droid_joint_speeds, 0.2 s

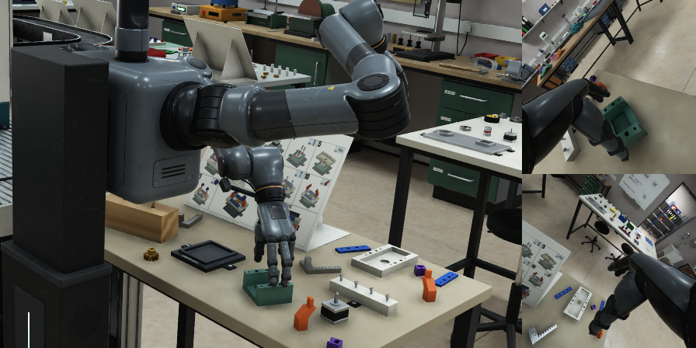R joints 66 92 -39 129 83 -81 57, 532 -238 387, 0 0 -100, 100 0 0, 96, tips 17 -13 122, 29 106 123, 6 107 125, -18 107 121. L joints 85 17 -97 115 72 -33 4, 257 -215 63, 1 0 -100, 42 91 0, 96, tips 17 13 122, 29 -106 123, 6 -107 125, -13 -40 67. Torso joints 702. Base. Camera -892 -1221 734, 71 64 -29, 69 -72 8

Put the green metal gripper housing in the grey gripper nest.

[0.01, -0.01, 0.00, 0.00, 0.00, -0.01, 0.00, 0.00, 0.000, 0.000, 0.000, 0.000, 0.000, 0.000, 0.000, 0.000, 0.000, 0.000, 0.000, 0.000, -0.11, -0.06, -0.11, -0.09, -0.18, 0.06, 0.07, 0.00, 0.000, 0.000, 0.000, 0.000, 0.000, 0.000, 0.000, 0.000, 0.000, 0.000, 0.000, 0.000, -0.002, 0.000, 0.000, 0.00]
